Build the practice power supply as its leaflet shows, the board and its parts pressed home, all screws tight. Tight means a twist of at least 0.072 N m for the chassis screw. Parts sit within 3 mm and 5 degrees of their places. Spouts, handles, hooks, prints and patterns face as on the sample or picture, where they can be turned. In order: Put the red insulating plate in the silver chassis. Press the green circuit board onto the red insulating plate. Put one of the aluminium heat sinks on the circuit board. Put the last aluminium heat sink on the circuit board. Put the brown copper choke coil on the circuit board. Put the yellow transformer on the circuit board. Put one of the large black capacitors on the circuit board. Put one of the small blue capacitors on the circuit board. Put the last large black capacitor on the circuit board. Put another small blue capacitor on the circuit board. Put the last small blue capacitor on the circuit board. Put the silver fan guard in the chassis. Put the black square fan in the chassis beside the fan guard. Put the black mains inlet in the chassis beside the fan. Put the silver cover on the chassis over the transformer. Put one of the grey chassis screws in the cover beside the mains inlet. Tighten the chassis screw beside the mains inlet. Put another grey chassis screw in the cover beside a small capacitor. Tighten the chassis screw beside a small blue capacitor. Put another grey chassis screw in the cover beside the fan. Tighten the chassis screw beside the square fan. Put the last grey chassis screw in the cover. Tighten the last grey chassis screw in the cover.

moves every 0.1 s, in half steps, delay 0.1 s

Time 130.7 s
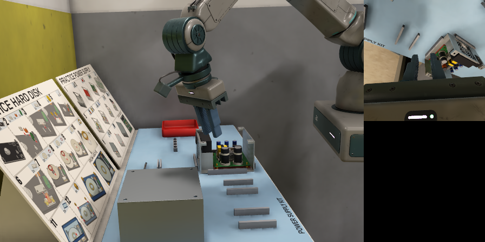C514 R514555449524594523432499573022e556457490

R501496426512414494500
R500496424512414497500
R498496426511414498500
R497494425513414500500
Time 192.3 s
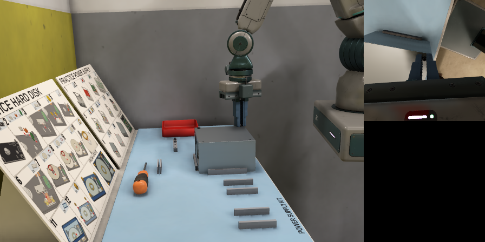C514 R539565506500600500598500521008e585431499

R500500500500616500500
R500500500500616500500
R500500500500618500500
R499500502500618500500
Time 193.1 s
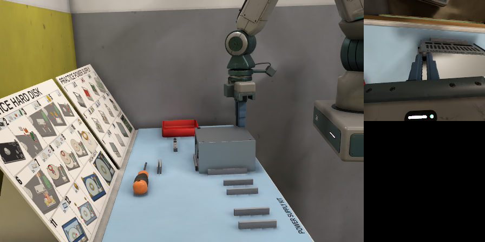C514 R539565506500600500508500400008e585434484

R499500502503528500510
R499500502502504501507
hold
hold
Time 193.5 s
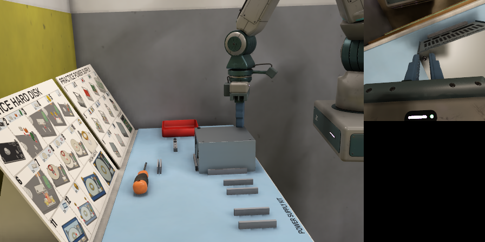C514 R539565506500600501477501403015e585435480

R500500500501492498500
R501500498501452498500
R501500498498406499500
R502500501498382499500
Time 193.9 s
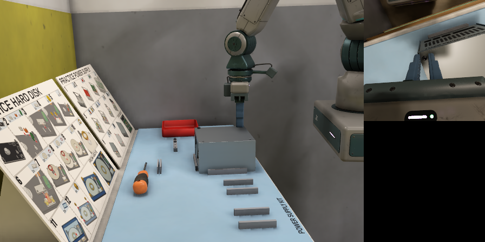C514 R539565506500600501490501401015e585435481

R499500502500380500500
R498500499500380500500
R500498500500380500500
R502498501500380500500
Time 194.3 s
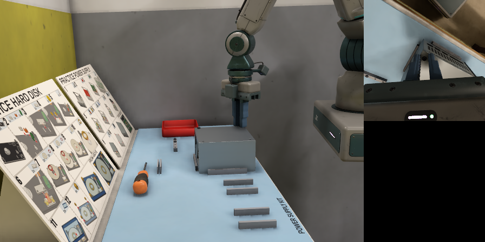C514 R539565506500600501568500427015e585432490

R502500501500380500500
R500500500500378500500
R498500499498380499500
R500500500498380499500
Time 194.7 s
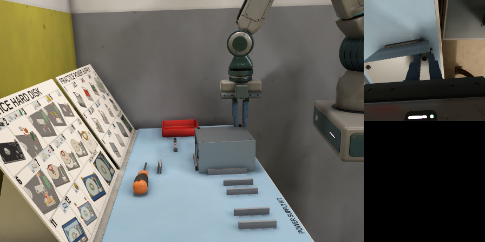C514 R539565506500600501600500505015e585431498

R500500500500380500500
R502500501500380500500
R500500500500380500500
R500500500500380500500
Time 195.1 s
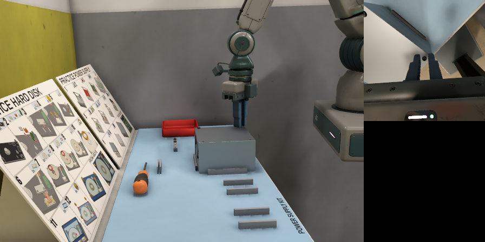C514 R539565506500600500561500580015e585431505

R500500500500380500500
R500500500500380500500
R500500500500380500500
R500500500500380500500
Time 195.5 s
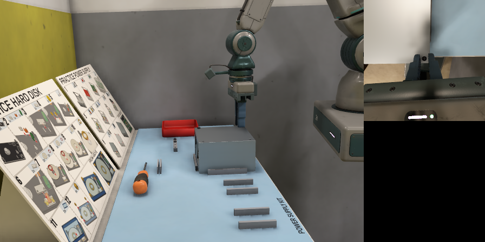C514 R539565506500600500478500598015e584431511

R500500500500380500500
R500500500500380500500
R500500500500378500500e497506543
R500500500500378500500
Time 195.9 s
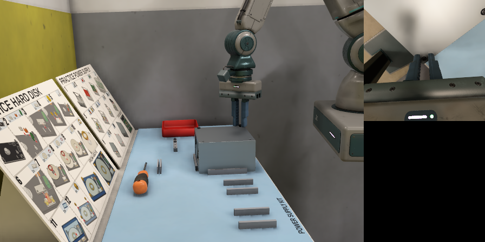C514 R539565506500600500412500547015e584431518

R502500501500380500500
R500500500500380500500
R500500500500380500500
R500500500500380500500
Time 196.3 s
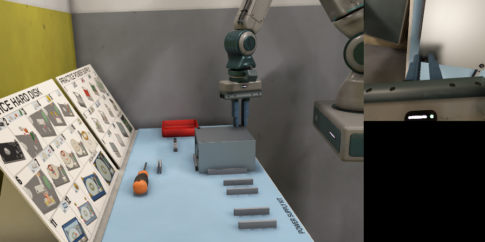C514 R539565505500600500407500462015e583433527

R500500500500380500500
R502500501500380500500
R500500500500388500500
R500502500500428500500
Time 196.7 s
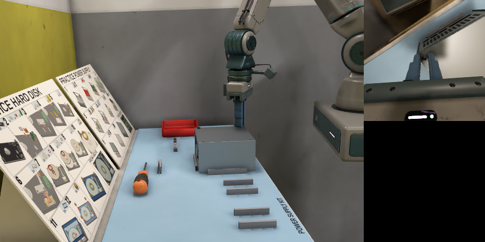C514 R539565506500600500469500405015e583436536

hold
hold
hold
hold
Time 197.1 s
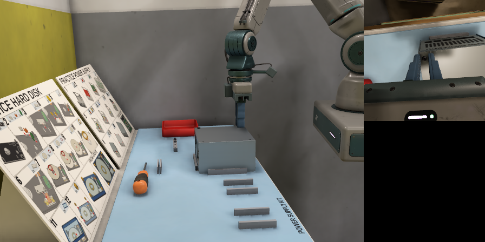C514 R539565506499600500500500400015e582438540

R500498500498500499485
R500498500498508499500
R502500501498548499500
R500500500500592500500
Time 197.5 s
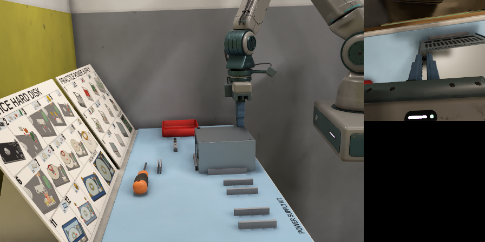C514 R539565506500600500495500400008e582438540

R500500500500616500500
R500500500502622501500
R500500500502622501500
R500500500501620498500
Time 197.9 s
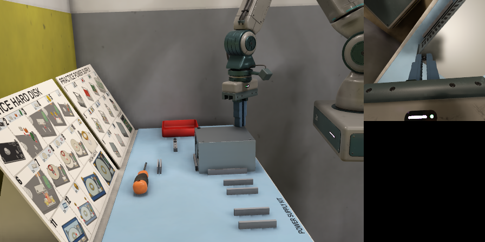C514 R539565506499600500423499436008e583434531

R500500500500620500500
R500500500500620500500
R500500500500620500500
R500500500500620500500
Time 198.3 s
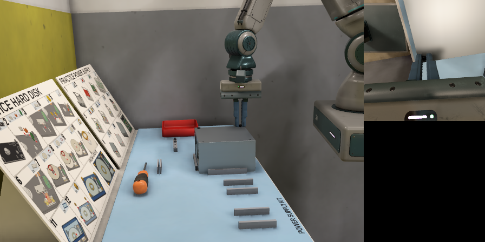C514 R539565506500600500401500517008e584432523

R500500500500620500500
R500500500500620500500
R499500502500620500500
R499500502500620500500
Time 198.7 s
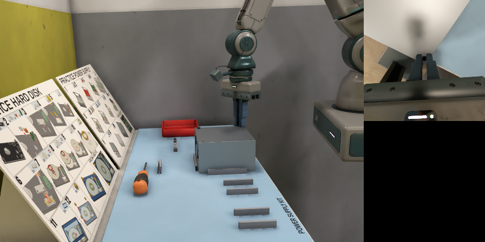C514 R539565506500600500449500586008e584431515

R499500502500620500500
R499498502500622500500
R499498502500622500500
R499498502500620500500
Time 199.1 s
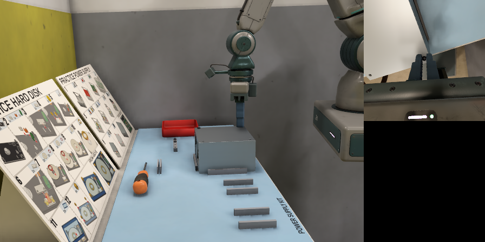C514 R539565506500600500533500594008e584431508

R499500502500620500500
R499500502500620500500
R499498502500620500500
R499498502500620500500
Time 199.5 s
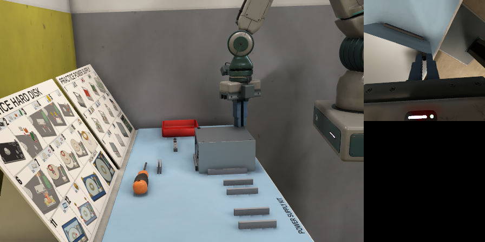C514 R539565506500600500593500536008e584431501

R499498502500620500500
R500500503501620498500
R500498503503620500500
R500498503502620501500
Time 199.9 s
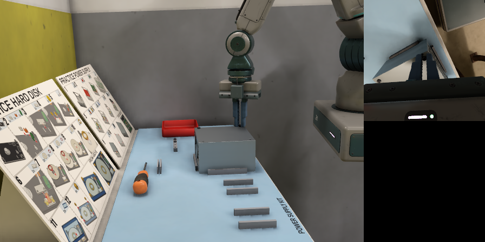C514 R539565506501600500588499452008e584432494

R502500501502620501500
R502500501500620500500
R502500501500620500500
R502498501501614498500e501512463
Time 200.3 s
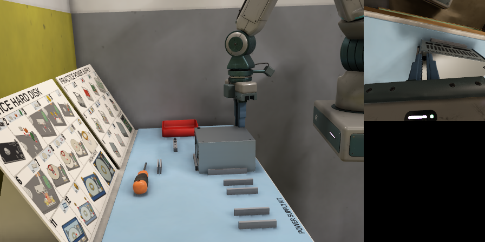C514 R539565506500600500520500402008e585433486

R502498501501572498500
R500498503500528500510
R502498501500504500507
hold
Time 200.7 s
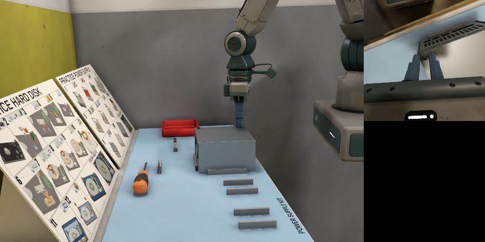C514 R539565506500600500477500403017e585435481

hold
R500502500500492500500
R500502500500452500500
R500500500500408500500
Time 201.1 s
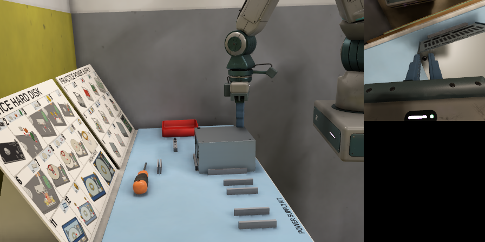C514 R539565506500600500482500402015e585435481

R499498502500384500500
R499498502500380500500
R500500500500380500500
R500500500500380500500
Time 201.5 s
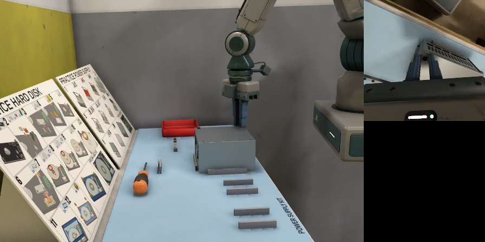C514 R539565506500600501560500420015e585433489

R500500500500380500500
R500500500500380500500
R500500500500380500500
R500500500498380499500
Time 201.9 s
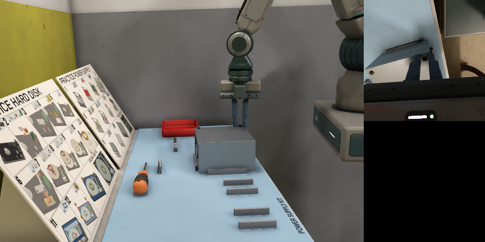C514 R539565506500600501600500494015e585431496

R500500500498380499500
R500500500500380500500
R502500501500380500500
R500500500500380500500
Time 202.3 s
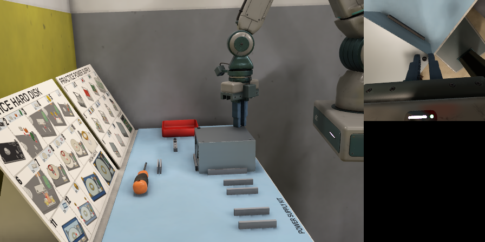C514 R539565506500600500569500572015e584431503

R500500500500380500500
R500500500500380500500
R500500500500380500500
R500500500500382500500
